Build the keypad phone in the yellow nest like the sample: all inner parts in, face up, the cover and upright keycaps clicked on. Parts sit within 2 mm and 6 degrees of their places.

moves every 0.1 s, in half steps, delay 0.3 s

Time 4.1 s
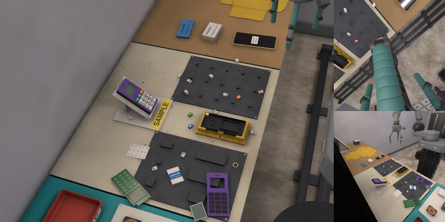C550 R579703496500600499533501594128e606594458

hold
R500504500
R500516500e500516500
R500532500e500534498
R500544500e500544500
R500552500e498544506
R500550500e498542504
R500544500e500542500
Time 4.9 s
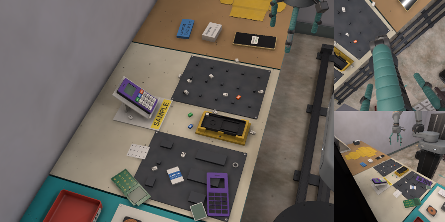C550 R579708496500600499533501594128e606597458

R500542500e500542500
R500542500e500542500
R500542500e500542500
R500540500e502542498
R500534500e504540494
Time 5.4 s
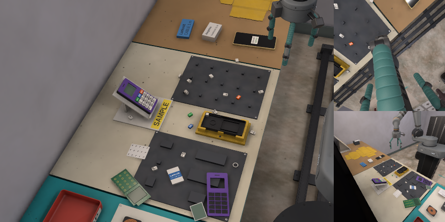C550 R579721496500600499533501594128e605609459

R500522500e505534492
Re504518494
hold
hold
hold
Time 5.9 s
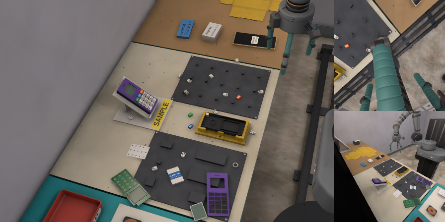C550 R579729496500600499533501594128e606620458

hold
R494498494
R485496485500502500490
R464500468500504500500
R441508448500506502479
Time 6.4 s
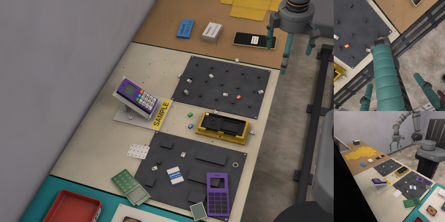C550 R579729496500600499533501594128e606620458

R424518433500508502500
R419522427500510502479
R417522424500510502500
R417522424500510502486
R417522424500508504500e444506494
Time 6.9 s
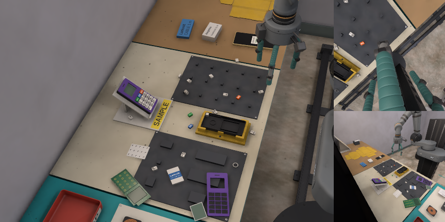C550 R565731483500600500539500592104e601620454

R417522424498508504482e440508494
R419522427498510504500e431508487
R415524424498510504485e425510479
R415524424500510504500
R419522425500510504485
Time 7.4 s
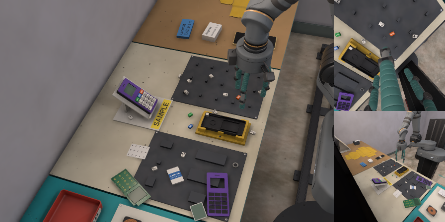C550 R543737463499600500546500589076e585621451

R419520427498510504500
R417522426498508502495
R415522426500508502500
R417522424500510504500
R419522425500510504500
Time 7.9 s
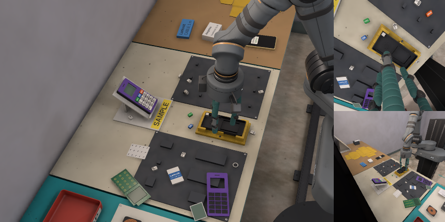C550 R521743443497600501555501584056e563624443

R419522427500510504500
R417522426500510504500
R422520431500508504500
R439516446500506504500
R460510465
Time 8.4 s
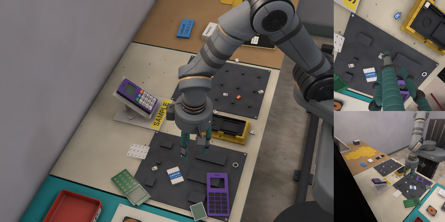C550 R498750423496600501562501579055e542631430

R481504485498502502500
hold
R500500502
R500500500500500502500
hold
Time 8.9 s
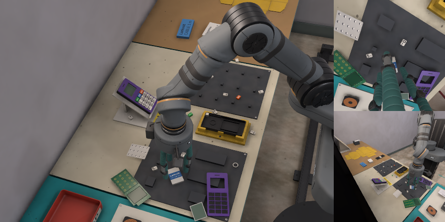C550 R487753412495600501565502576055e531637420

hold
R500508504500500498500
R498514506498500494500
R498520504499500492500
R498522504499500492500
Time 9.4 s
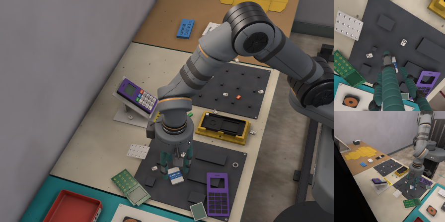C550 R487753412494600501565503576055e531637421

R498518502
R498510500
hold
hold
hold
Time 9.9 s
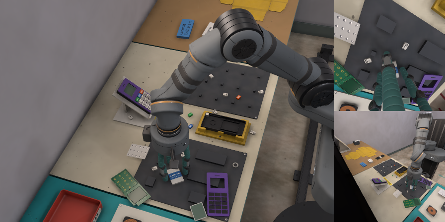C550 R486758414500600500565500576055e526641421

hold
R500500500500500500484
hold
hold
hold
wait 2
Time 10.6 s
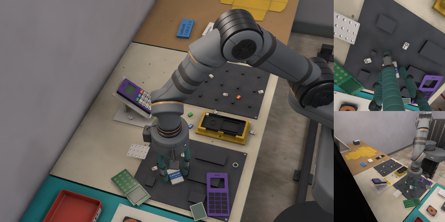C550 R486758413500600500565500576054e526642421

R500496500
R500490500
R506482504500498500500
R515474513500492500500
R528474526500484500500
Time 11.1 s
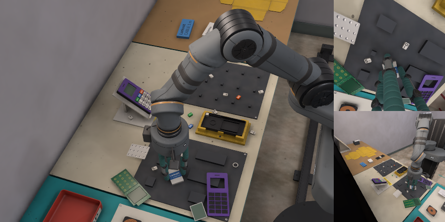C550 R486758413500600500565500576042e526641421

R543480541500474500500
R555486554500466498500
R562490558500462498500
R562490558500462498500
R562490556500462498500
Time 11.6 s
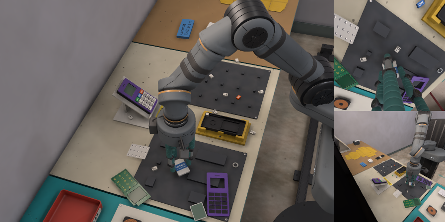C550 R492752419499600500556501583042e533636425

R562490556500462498500
R562490556502462498500
R562490558502462498500
R562492558500462498500
R561496554500464498500
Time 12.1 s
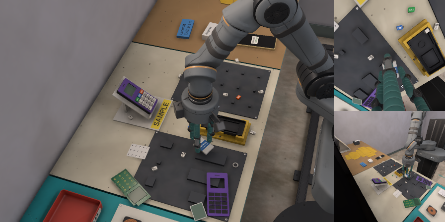C550 R508749434499600500523501597042e546630436

R555502550500468500500
R542506539500476500500
R523508522500486498500
R509506509502492498500
R502504502
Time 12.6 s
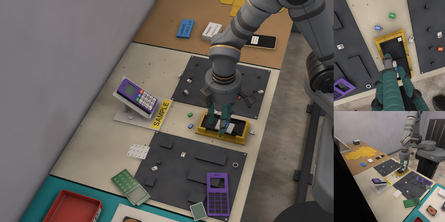C550 R525748449499600500490500599042e560626445

hold
hold
hold
R500502500
R500506500500502500500
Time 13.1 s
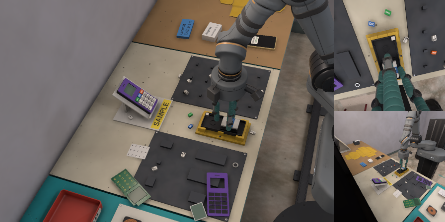C550 R528749452500600500482500598042e561626447

R500510502
R500510502
R500508500
hold
R500502500
hold
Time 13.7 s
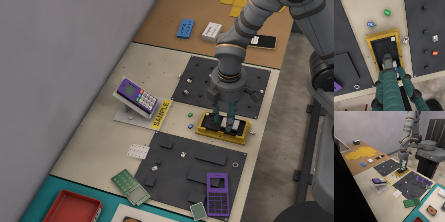C550 R528751452500600500483500599042e559627447

hold
hold
R500498500500502500500
hold
hold
R500502498
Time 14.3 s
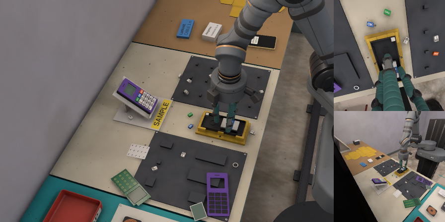C550 R528752452500600500483500599042e559628447

hold
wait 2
R500498502
R500498502500498500500
hold
R502502500
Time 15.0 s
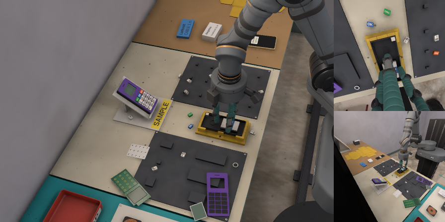C550 R528752452500600500484500599042e559627447

hold
R500502500500500500510
R500500500500500500508
hold
hold
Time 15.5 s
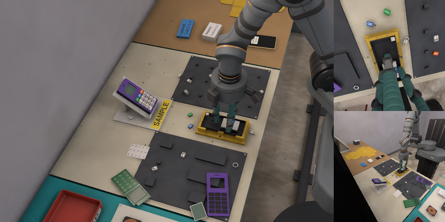C550 R528752452500600500483500599042e559627447

hold
R500494500
R500488500
R500484500
R498484500
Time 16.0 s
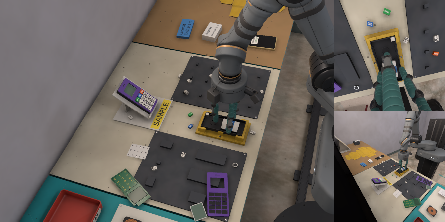C550 R528752452500600500483500599051e559627447

R498490500
hold
hold
R502502498500500500495
R504502498500500500483
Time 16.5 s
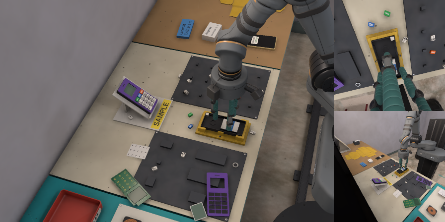C550 R528748452500600500483500599051e561626447

R508504497
R510504497500500500476
R510504495
R510506495500500500485e508504503
R510508497
R508508499
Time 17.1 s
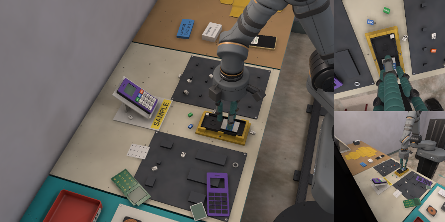C550 R529749451500600500483500599029e562626447

R502508498
R500510498
R502508500
R500506500
hold
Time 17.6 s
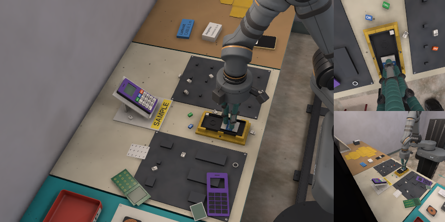C550 R531751450500600500483500599014e562627447

hold
hold
R500500498500498500500
hold
R498500498500498500500
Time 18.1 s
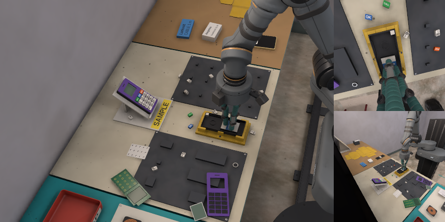C550 R531752450500600500483500599014e561627447

R498500498500498500500
hold
R500496498500498500500
R500492500500498500505
R500488500
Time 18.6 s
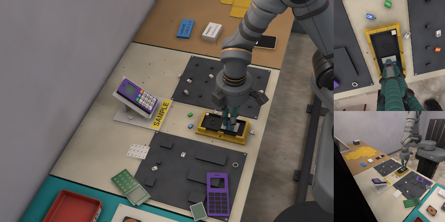C550 R531752450500600500481500598014e561627447

R500486500500500500516
R500486500
R500488500500500500515
R500490500
R500490500500500500510
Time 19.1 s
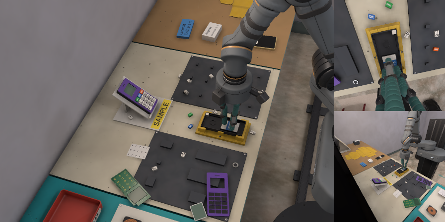C550 R531750450500600500480500598025e563626446

R498492500
R500494500
hold
hold
hold
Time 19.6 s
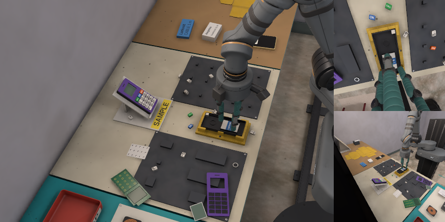C550 R531747450500600500480500598044e565625446

R500498496500504500500
R499496486500510500493
R500500462500526500500
R502508436502542502487e500502470
R503516416504556502500e499510460
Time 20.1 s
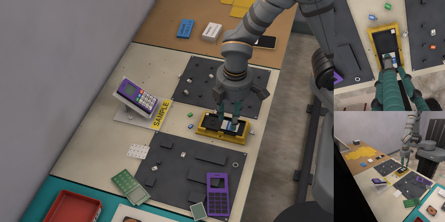C550 R531746449500600500483500598044e566625446

R506520408502564504497e493518453
R504524404502566504500e484516445
R504524410500562504500
R503518430500550504500
R501510454500534502500
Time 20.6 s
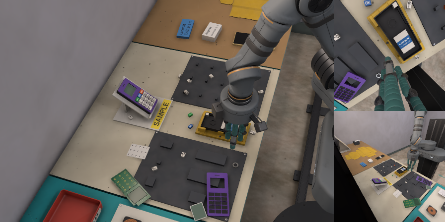C550 R532749433499600504522497597027e565626437

R501504478498516502500
R500502494
hold
hold
R500508502496514498500
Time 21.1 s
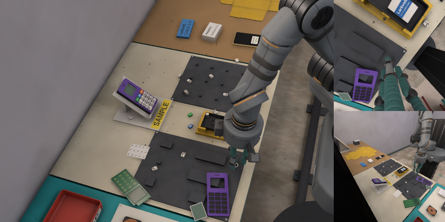C550 R532753417497600506557497582027e561629426

R500516504494528498500
R498520506492534497500
R500520504492534497500
R500518502496522500500
R500510500498508500500
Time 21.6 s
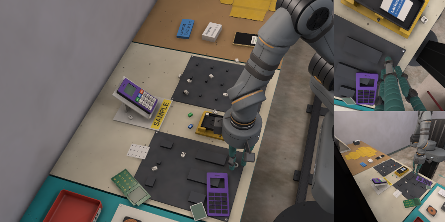C550 R532755417499600503567498574027e560630427

R500504500
hold
hold
R500500500500500500484
hold
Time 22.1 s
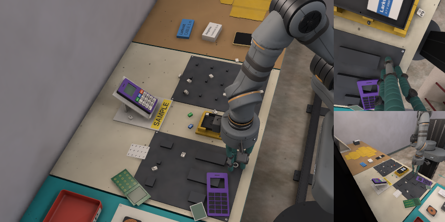C550 R532759418500600500577500564027e557632428

hold
hold
hold
hold
hold
R500494500
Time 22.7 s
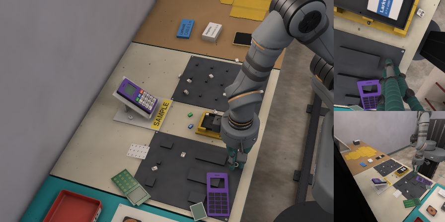C550 R532759418500600500577500564015e557632428

R498486504
R493478520
R488472535
R480474555
R473478570
R471482580
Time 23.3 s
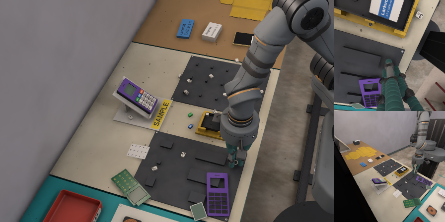C550 R532756419500600500577500564015e559631430

R471482580
R471484580
R471488578
R473496574
R476504565502500500500
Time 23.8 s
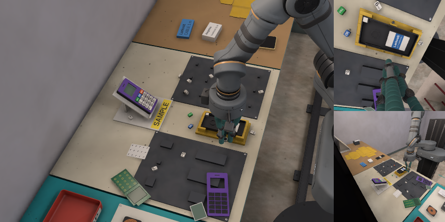C550 R525750437501600499577500564015e561629441

R485508545
R492508524
R495504508502500500500
hold
hold
